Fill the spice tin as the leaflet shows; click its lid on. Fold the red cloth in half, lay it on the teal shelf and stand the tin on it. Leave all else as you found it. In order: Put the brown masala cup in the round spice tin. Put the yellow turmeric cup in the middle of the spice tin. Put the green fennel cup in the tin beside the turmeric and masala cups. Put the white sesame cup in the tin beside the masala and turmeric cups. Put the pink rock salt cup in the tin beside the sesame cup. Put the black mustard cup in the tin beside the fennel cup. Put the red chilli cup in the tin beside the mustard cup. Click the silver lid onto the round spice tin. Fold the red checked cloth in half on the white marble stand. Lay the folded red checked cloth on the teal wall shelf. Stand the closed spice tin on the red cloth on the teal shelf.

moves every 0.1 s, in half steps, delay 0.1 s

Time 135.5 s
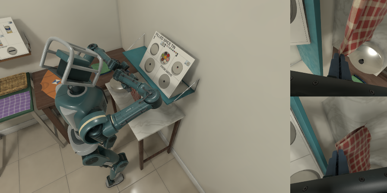C548 R491697450555577532431564465002e511645377 L468698495538571559429563470002e400665521

R551554527504496488500e508530504 L542556526506498487500e508538499
R553546531505498490500e509536503 L547546528506500487500e509526497
R552542529505498490500 L549540528505500490500
R539530523506498492500 L537530523504500492500
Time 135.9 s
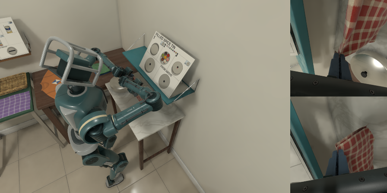C548 R502709456561570536439571465002e513652379 L477710500544565562436571471002e401673521

R524518515 L524518515
R511508507
R503504501 L503504501
R497512499 L497512499
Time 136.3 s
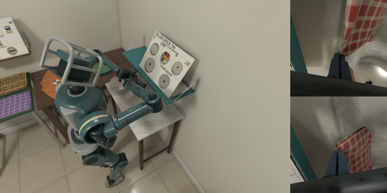C548 R509714460564567538442574466002e513655379 L483715504546562563438574472002e403676521

R490522495 L490520495
R471524482496500508500 L473522484496500506500
R453522472492500513500 L455522473492500513500
R442526465487502519500 L444524466489500518500
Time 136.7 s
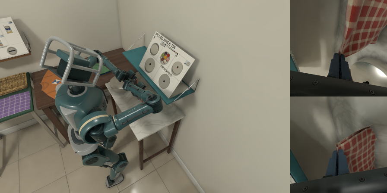C548 R506718458562569537440572465002e513657379 L480718502545564562437572472002e402677521

R440532465486500522500e499510504 L442530465488500521500
R442542467487500523500e499516504 L442540467487500523500
R447554469487500523500 L445550468485500524500
R451564472486500522500 L450560470487498523500
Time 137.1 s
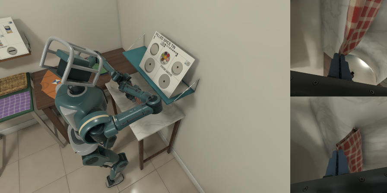C548 R493725451551581530430559460002e513660380 L468725495535575556427559466002e399679521

R455568473488500521500 L456566475488498521500
R458568476489500518500 L458568476489500518500e491538492
R460566475491500516500 L458566476489500516500e486544490
R465560478492500513500 L463558479492500513500e487538492
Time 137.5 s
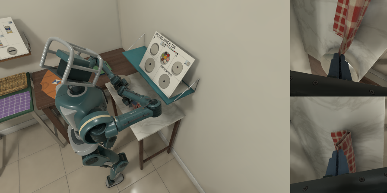C548 R483739445537590522422543455002e513670381 L458739489522584549419544461002e398686520

R468554481493500511500 L468552481495500510500e487534494
R471552482496500508500 L468550481496500508500e484536491
R469554483497500505500 L468550481496500506500e482538489
R469554483497500505500 L468550481496500506500e479538488
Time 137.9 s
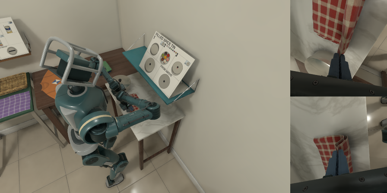C548 R476752441530594518419535453002e512678383 L451751485515588545416535459002e395694518

R472550484497500505500 L469548483497500505500e479536488
R478540486 L477538487e484526489
R484530489499500503500 L482528489499500503500e489518491
R492514494 L490514495
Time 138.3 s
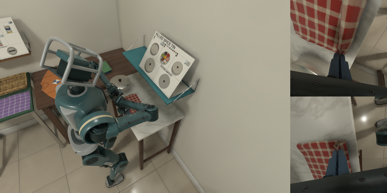C548 R470763437527595516418532452002e510685384 L445761481512589543415532458002e391701515

hold
R500500500
L500500500
R500500500500500500514 L500500500500500500514
R500498500 L500498500
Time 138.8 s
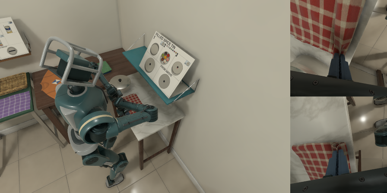C548 R469764437527595516418531452002e510686384 L443763480512590543415531458002e390702515

R500494500 L500496500
L500496500
L500496500
R500494500 L501486497
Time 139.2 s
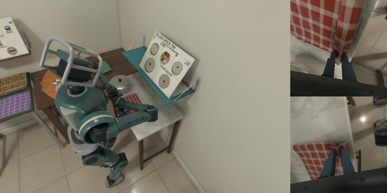C548 R469764437527595516418531452016e510686384 L443762480512590543414531458016e390702515

R497488499 L501474491500502500500
R495478497 L511464482499508503500
R496468493 L524460477499516504516
R506466487501502504500 L545470472501528508500
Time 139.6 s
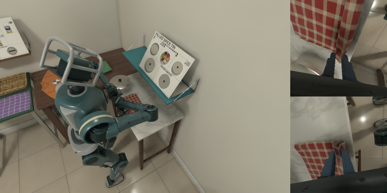C548 R468761436527595516418531452016e510685384 L444757478512590542413530460016e392702515

R516472480503502509500 L563484468502540512500
R530482471505504515500 L573492467501546515500
R540486468508506516500 L575496464501548515500
R545490464506508517500 L577494466502548512500
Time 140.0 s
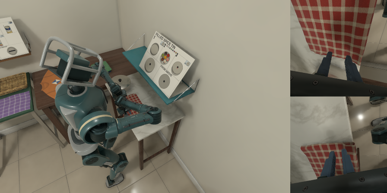C548 R472755432521596518415527455016e515681375 L456753472516591538404523485032e404702513

R547494463506508519500e527484404 L575494466502548512500e568484482
R549494463509506520500 L575494466500548513500e565480480
R547494463508506518500 L573498465500548513500e557484481
R546496468508508516500 L569504466497548511500e548486480
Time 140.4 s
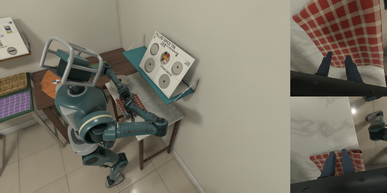C548 R482753424508597523410517460016e521678354 L473751464519592534403512521032e419700508

R549498471510508518484 L566510469497550509500
R549502477511506515500 L562514471497548509500
R547504482511506513500 L559516470497548509500
R548506486509508514500 L559518468495548510500
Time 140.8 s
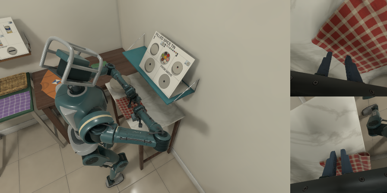C548 R492753417498595530406508466007e521677335 L487753457521594525416504554032e429697504

R547510490510508511500 L557518470495548510500
R542510494510506509500 L553520476496542508500
R536508494507506508500 L544524481497534505500
R526506496506504506500 L530526488499524503500
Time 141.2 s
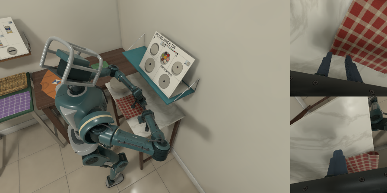C548 R502755415491592537404502471000e519678325 L500757451520597515439500580032e437697498

R516504497 L517524494500514500500e509502490
R508502499 L508514497
R503500501501500502500 L502502499499502498500
hold
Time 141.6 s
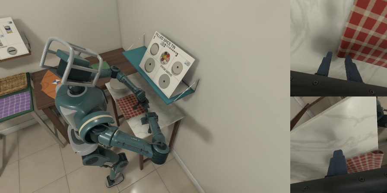C548 R506756414489591540404500473000e518678322 L504762449521597513450499586032e439697495

R500500500
L500502500
L501508504
L502514506
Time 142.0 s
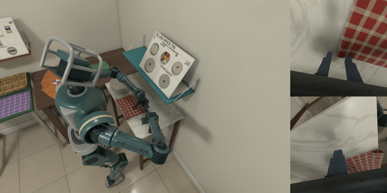C548 R506756414488591541404499473000e518678322 L504762449521597512450500587032e439697495

L503518508501498502500
L503518508
L501510504
hold
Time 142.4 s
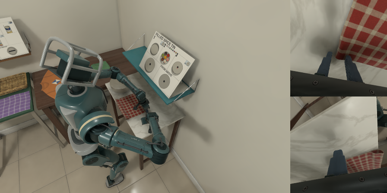C548 R506756414488591540404499473000e518678322 L505765451520597513449499586032e439699495

hold
L500502500
hold
L500504500
L500504500
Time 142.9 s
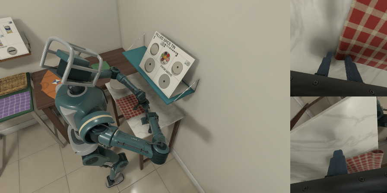C548 R506756414488591540404499473000e518678322 L505766451520597513449500586032e439699495

L500504500500500500468
hold
hold
hold
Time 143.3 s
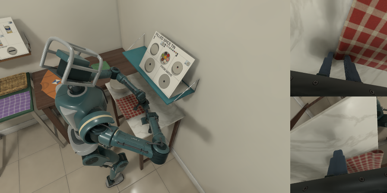C548 R506756414488591540404499473000e518678322 L505767451520597513449500586023e439699494

hold
L501502502
hold
L501504502
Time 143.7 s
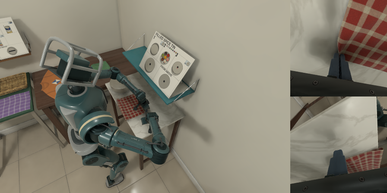C548 R506756414488591540404499473000e518678322 L505767451520597512449500586002e439699494

L500506500
hold
L500504500
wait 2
R497502503497502499500 L496496501497500497500
R492504509 L489484506494498494500
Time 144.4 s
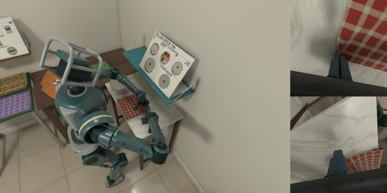C548 R506756414488591540404499473000e518678322 L505767451521597512449500586002e439699494

R486504515495504497500 L482468510490496491500
R483506518491506499500 L476456510487494487500
R481506519491506499500 L470452512484494484500
R482506521491506499500e510496541 L463454517484494484500
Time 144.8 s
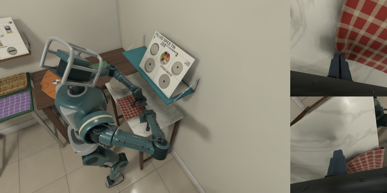C548 R503757418491593536403499477000e519679327 L500759453528596505447511584002e432698501

R481508519491506497500 L458458520484492484500
R482508521492506496500 L455462522484492484500
R481508519491506499500 L450468521484492484500
R481506519491506499500 L450472521484490484500
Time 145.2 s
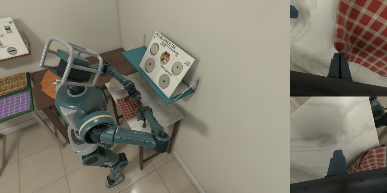C548 R499758422494595531402500481000e521679336 L491751457540592495445528579002e417696511

R481506519491504499500 L448478522482490485500e411484530
R481506519493504498500 L450484521481492487500
R484506516495504497500 L461490515486494490500
R489504512495504497500 L473492509492496494500
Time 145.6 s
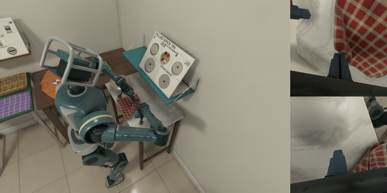C548 R495760426496597525401500485000e521681345 L480746462550586487444544570002e398693518

L489496504495498497500
hold
hold
hold
hold
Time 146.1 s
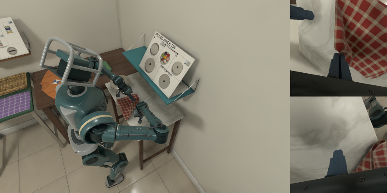C548 R494760427497597524401501486000e521681348 L478746462552584485444547568002e391692519

hold
R500500494500498500528 L509504497503502503500
R500498487499496498500 L523508492508504506500
R501498483497494497500 L539510485513506508500
R499496479497492497500 L552514480516508511500
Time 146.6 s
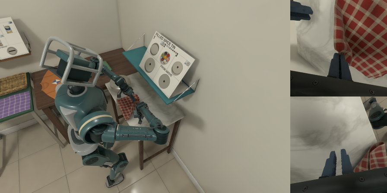C548 R494760425498597523401501484017e521681347 L481747461549586487444542571002e395693518

R499496477499492496500 L558520478519508513500
R501496477499492496500 L559524480521508512500
R501496478497492497500 L557528481520508510500
R502496480497492497500 L555532482520506510500
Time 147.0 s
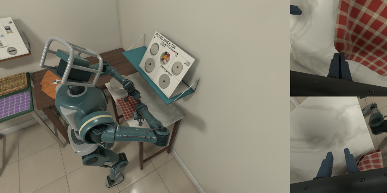C548 R494759421499598521403504478028e521679344 L493751457540591498445526580002e415696512

R499496479497492497500 L551532483520506510500e575504454
R501496477499494496500 L547528484518506509500e569498454
R499496479499494496500 L544524487518506509500
R499496479497492497500 L540524489518506509500
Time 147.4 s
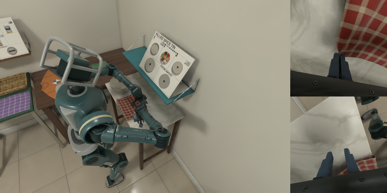C548 R494758416500598520404506473028e521678341 L505758453534594510448510585002e431697502

R501496478497492497500 L534524495513504506500
R501496478497492497500 L525526498508502504500
R500498481499494496500 L513526502
R499498485499496498500 L506522504502502499526
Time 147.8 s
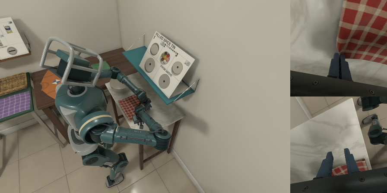C548 R494757411502598518406508467028e521676338 L511763452530594517450500586002e440698494

R499498492 L501514504
hold
hold
hold
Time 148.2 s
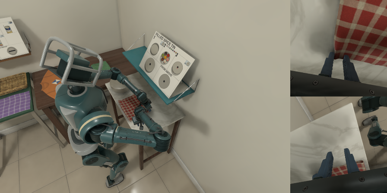C548 R494757410502598518406508466028e521676336 L512765453530594517450500587027e440700493

R500500500500498500500
hold
hold
hold
L498494501
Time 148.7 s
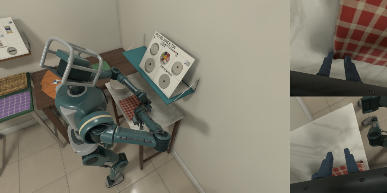C548 R494757410502598518407508465028e521676336 L512765453530594517450500587028e440700493

L496486499
L491474499500498500500
L486466496498496501500
L477466501498490501500
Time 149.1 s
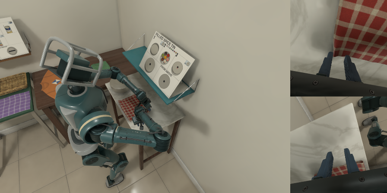C548 R494757410502598518407508465028e521676336 L510761453530594517449500586028e439698494

L468472504498484501500
L457480510496474499500e482492521
L450486515496468499500
L445490518496464499500
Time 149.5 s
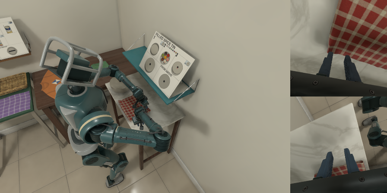C548 R494757410502598518407508465028e521676336 L502756454528594519437503578028e436697498

L444490517494464500500
L445488518494464500500
L444490517496464499500
L444490517496462499500
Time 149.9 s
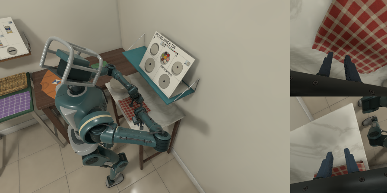C548 R494757410502598518407508465028e521676336 L490753458523595522418507557028e429698503

R499500503 L444492517494462500500
R494502506497500499500 L446494516494464500500
R485504511497498497500 L448496515494466500500e464504518
R479506518497496497500 L449500517491464499500e460502520
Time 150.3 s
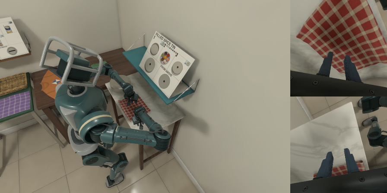C548 R493757411503599517407508465028e521676337 L478752462518596523406510532028e421700507

R475506521497494497500e503500546 L451506517491464499500
R473506522496494495500 L453512516491466499500
R473504522496494495500 L453514516489466497500
R473506522494494496500 L454514515488464496500
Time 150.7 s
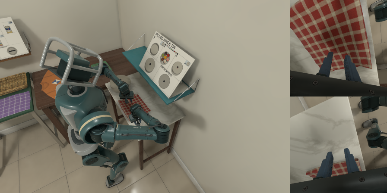C548 R488759415505599514409510461028e522677347 L468753465514597520401513506028e412701511

R474506523494494496500 L456514513488464496500
R472506522497494497500 L456514515489466497500
R472506522497494497500 L454516515489466497500
R473506522496494495500 L456514515489466497500
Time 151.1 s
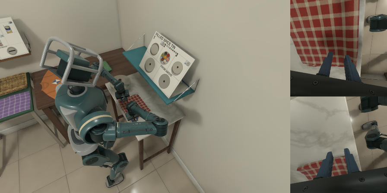C548 R482760420507599511411511456028e521679357 L458757468512598514404515478028e399702514

R474506523496494495500 L458514514489468497500
R474506523497494497500 L464512512491472497500
R473506522495496497500 L472510510493478498500
R477506518497496497500 L481506506496486499500
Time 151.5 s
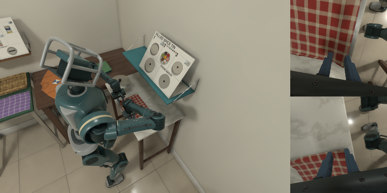C548 R476761425510599509413513452028e518681367 L449760471512599509412515456028e387701516

R482504515497496497500 L489504504496492499500
R490502508
hold
hold
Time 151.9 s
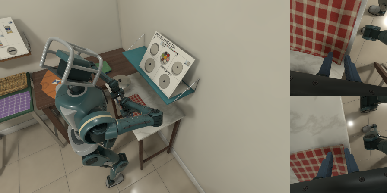C548 R473762428512599506414513450028e516682374 L447760472512599507414514450028e382700516

hold
R499504503 L497506503
R496512506502500499500 L494512508
R494518508 L491518511500498500500
R494522506 L491522511e488492502
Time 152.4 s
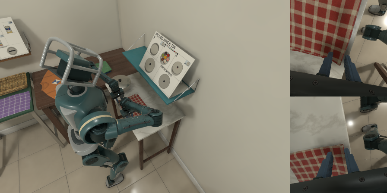C548 R472763428512599507414514450028e515683374 L447762473512599507414514451028e381700516

R495520504 L494520508
R499514503 L499516504
R501508502
hold
